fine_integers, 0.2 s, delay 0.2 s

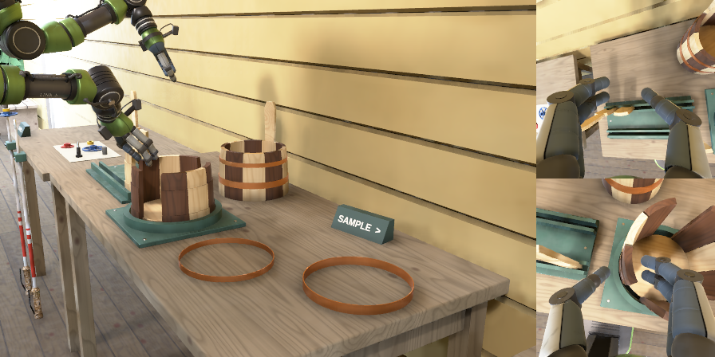R 437 -67 151, 58 5 -82, 23 -97 10, 43, tips 0 -30 145, 12 29 147, -12 29 147. L 648 237 329, 49 13 -86, -22 -94 -27, 43, tips 0 31 146, 12 -30 147, -12 -30 147. Base. Camera -29 -1391 481, 52 81 -27, 84 -54 0
43683,-6734,15109,29415,3901,9424,4258,0,-3041,14504,1151,2904,14666,-1151,2949,14664,64809,23734,32885,-28113,4159,-7090,4350,0,3061,14554,1152,-2999,14658,-1151,-2999,14658,0,0,0

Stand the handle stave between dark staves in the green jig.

41802,-11631,18739,28934,3430,7993,4319,0,-3059,14499,1151,2935,14676,-1152,2957,14642,63216,26932,32953,-27370,-1453,-5301,4358,0,3060,14569,1151,-3032,14664,-1151,-3032,14664,9,-17,-4
